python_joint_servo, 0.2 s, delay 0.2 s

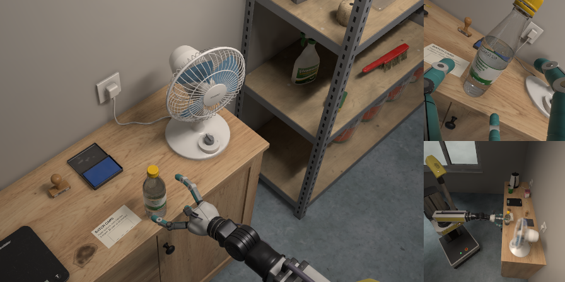R joints -49 5 5 2 -16 88, 499 519 100, 63 73 -27, 76 -65 -1, 130, tips 0 -73 147, 63 36 147, -63 37 147. Torso joints 486. Camera -352 446 1464, 62 -1 -79, 2 -100 4
arm.servo_j([-0.854, 0.005, 0.005, 0.035, -0.273, 1.541])
arm.gripper.move(0.130)
arm.move_thumb(0.000, -0.073, 0.147)
arm.move_index(0.063, 0.036, 0.147)
arm.move_middle(-0.063, 0.037, 0.147)
torso.move(0.486)

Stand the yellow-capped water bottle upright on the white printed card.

arm.servo_j([-0.854, 0.005, 0.005, 0.033, -0.272, 1.543])
arm.move_middle(-0.063, 0.036, 0.147)
torso.move(0.482)
